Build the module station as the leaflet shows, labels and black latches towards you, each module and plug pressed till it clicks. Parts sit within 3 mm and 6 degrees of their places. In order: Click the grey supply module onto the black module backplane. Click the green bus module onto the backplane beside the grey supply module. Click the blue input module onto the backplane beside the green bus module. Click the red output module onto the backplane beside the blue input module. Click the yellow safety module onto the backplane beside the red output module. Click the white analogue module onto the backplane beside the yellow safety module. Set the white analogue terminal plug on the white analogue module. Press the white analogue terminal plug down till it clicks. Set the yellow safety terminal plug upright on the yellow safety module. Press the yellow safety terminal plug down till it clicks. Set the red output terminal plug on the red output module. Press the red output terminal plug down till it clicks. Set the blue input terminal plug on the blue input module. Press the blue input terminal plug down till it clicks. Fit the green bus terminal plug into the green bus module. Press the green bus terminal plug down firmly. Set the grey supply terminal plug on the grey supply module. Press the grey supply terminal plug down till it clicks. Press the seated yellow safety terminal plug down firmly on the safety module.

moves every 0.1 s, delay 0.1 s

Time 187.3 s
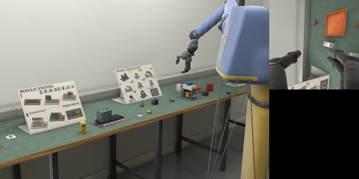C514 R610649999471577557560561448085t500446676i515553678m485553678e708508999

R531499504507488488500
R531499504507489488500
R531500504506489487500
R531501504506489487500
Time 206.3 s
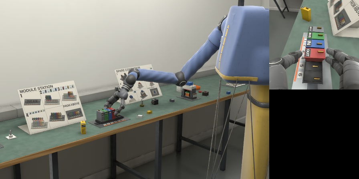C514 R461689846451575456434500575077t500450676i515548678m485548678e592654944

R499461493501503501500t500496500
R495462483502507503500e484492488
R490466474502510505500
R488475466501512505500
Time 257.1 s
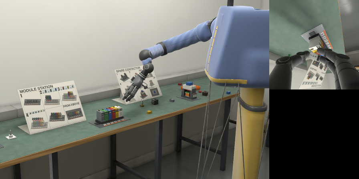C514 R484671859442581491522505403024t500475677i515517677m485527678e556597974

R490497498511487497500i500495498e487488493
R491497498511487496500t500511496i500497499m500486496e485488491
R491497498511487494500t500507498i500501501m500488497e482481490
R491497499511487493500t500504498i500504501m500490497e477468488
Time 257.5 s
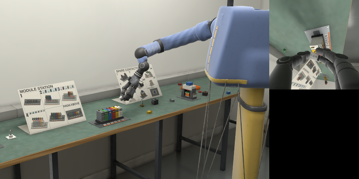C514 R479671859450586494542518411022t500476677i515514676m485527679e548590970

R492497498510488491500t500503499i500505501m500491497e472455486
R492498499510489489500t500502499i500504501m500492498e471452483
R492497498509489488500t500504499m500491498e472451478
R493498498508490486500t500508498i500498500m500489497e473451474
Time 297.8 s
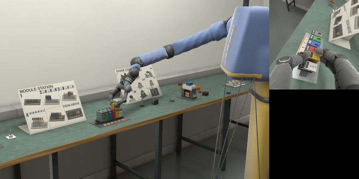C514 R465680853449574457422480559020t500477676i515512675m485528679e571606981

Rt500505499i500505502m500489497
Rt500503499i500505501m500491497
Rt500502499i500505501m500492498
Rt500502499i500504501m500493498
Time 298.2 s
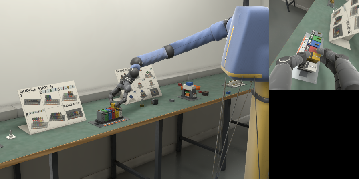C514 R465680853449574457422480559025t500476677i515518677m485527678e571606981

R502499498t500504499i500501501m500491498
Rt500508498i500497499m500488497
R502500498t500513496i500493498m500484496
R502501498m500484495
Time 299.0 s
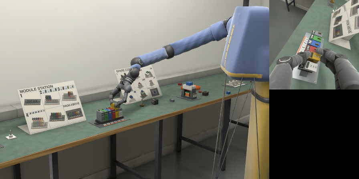C514 R465680853448574457422480559023t500477676i515515676m485528679e571606981

hold
Rt500502499i500503501
Rt500502499m500493498
Ri500503500
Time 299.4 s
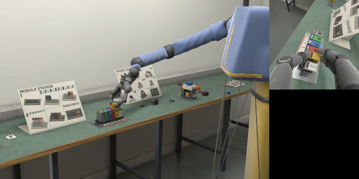C514 R465680853448574457422480559026t500476677i515519677m485528679e571606981

R501499498i500501500m500492498
R501497498t500505498i500498499m500489497e498497499
R501496499t500509497i500495498m500486496
R502496500t500512496i500493498m500484496
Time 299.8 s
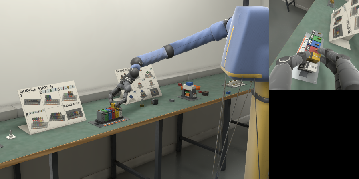C514 R465679852449574457422480559024t500476676i515517676m485527678e570605981

Rt500513496
Rt500512496
Rt500509497i500500501m500487496
Rt500505498i500503501m500489497
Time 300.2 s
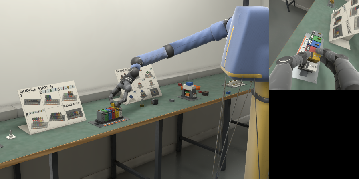C514 R465679853449574457422480559022t500477676i515514676m485528679e570605981

Rt500503499i500505501m500490497
R501498499t500502499i500505501m500491498
Rm500492498
Rt500505498i500501500m500490497
Rt500509497i500497499m500488496
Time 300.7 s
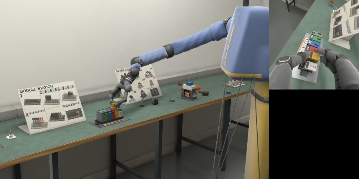C514 R465679853449574457422480559026t500475677i515519677m485527678e570605981

R500499499t500513496i500494498m500485495
R500500499t500514495i500493498m500484495
R500501499
R501502499t500511497i500499500m500486496
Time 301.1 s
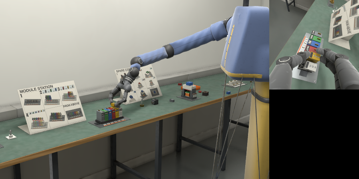C514 R465679853449574457422480559021t500477676i515513675m485527678e570605981

R501502499t500508498i500502501m500487497
Rt500506498i500504501m500488497
Rt500504499i500505502m500490498
Rt500503499i500505501m500491497
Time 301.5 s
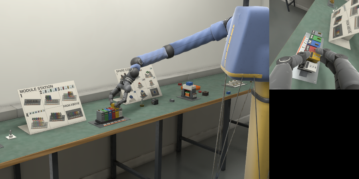C514 R465680853449574457422480559023t500476676i515515676m485528679e570605981

Ri500504501m500491498
hold
Rt500507498i500499500m500489497
Rt500511497i500495499m500486496
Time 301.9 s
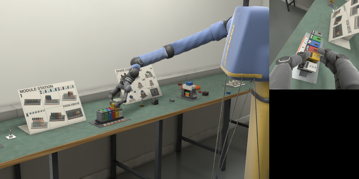C514 R465680853449574457422480559025t500476677i515519677m485527678e570605981

R502501499t500512496i500494498m500485495
R502500499i500496499
R503500498t500508498i500500499m500487497
Rt500506498i500503501m500489497
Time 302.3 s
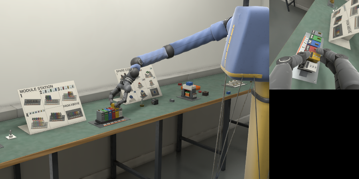C514 R465680853449574457422480559022t500477676i515514675m485528678e570606981

R503501498t500504499i500504501m500489497
Rt500503499m500490497
R503501498i500503501
Rt500504499i500501500m500489497
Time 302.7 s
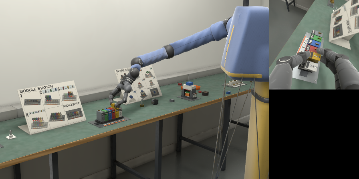C514 R466680853448574457422480559024t500477677i515517676m485528678e571606981

R502501498t500507498i500499500m500486496
Rt500509497i500496499m500484496
hold
Rt500508497i500498499m500486496
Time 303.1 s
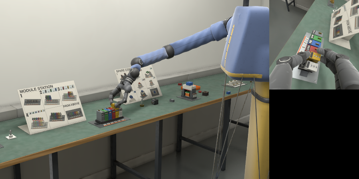C514 R466680852448574457422480559022t500477676i515515676m485528678e571606981

Rt500506498i500501500m500487497
Rt500515495i500495498m500479493
R502501498t500528487i500484493m500468488
Rt500539478i500475488m500459482
Rm500458481
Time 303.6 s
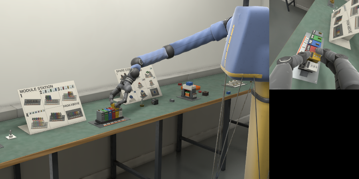C514 R466680852448574457422480559012t500481675i515501670m485530679e571606981

Rt500536480i500489495m500454479
R501500499t500534481i500493497m500451477
hold
R502501499
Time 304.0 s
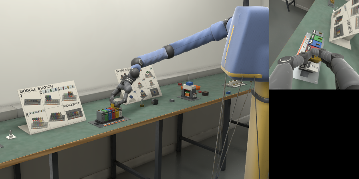C514 R466680852448574457422480559009t500483674i515497669m485531679e571606981

R503502499
R503503499
Rt500533482
R502503498
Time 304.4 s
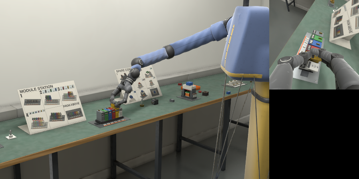C514 R466681852448574457422480559009t500483674i515497669m485531679e571606981

hold
hold
R502501498
R502498498t500532483
R501496498
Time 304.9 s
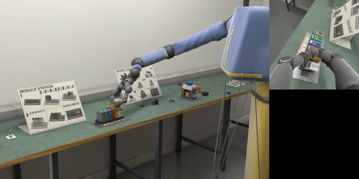C514 R466680852448574457422480559009t500483674i515497669m485531679e571606981

R501494498
hold
Rt500531484i500496497m500452477
R501498499
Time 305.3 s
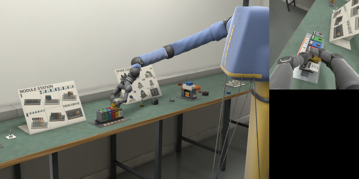C514 R466679852449574457422480559009t500483674i515497669m485531679e571606981

hold
hold
R502499498503503501500t500530485i500496498
R502499497505506502500e498505488
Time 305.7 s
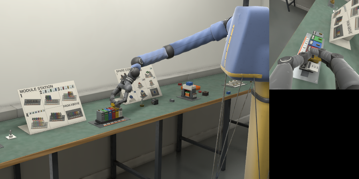C514 R466679852448574459423479560009t500482674i515497669m485531679e570606980

R502500496504505501500e501510489
R502501497e503512493
R501501499t500529486i500497498m500453478e503508497
R501501500i500498498
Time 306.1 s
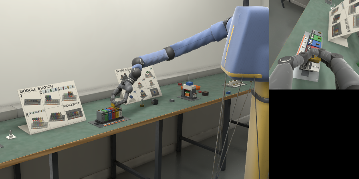C514 R467680851445575464426476563009t500482675i515497669m485531679e571610977

R501501499t500528486m500454478
R501502498t500527487i500499499
Rm500454479
R501502499
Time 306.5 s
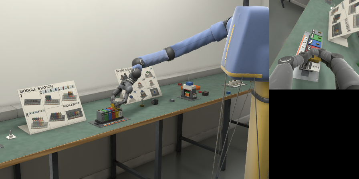C514 R467680851445575464426476563009t500482675i515497669m485531679e571610977

hold
R501502499500500500500
Rt500526488
hold
R501501499
R501499499
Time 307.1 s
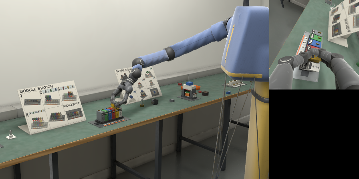C514 R466680851445575464426475562009t500482675i515497669m485531679e571610977

R501497499
R501496499
R500496500
R501498500t500525489i500500499m500455479
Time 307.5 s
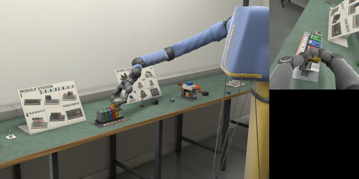C514 R466680851445575464426476563010t500482675i515497669m485531679e571610977

R501501499
R501502499
R501502499
R501502499t500524489i500499499m500456479
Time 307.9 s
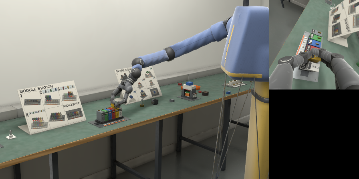C514 R466681851445575464426476563010t500482675i515498669m485531679e571610977

R501502499
hold
Rt500525489m500455479
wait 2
R501501499502499499500
R501501499503498498500
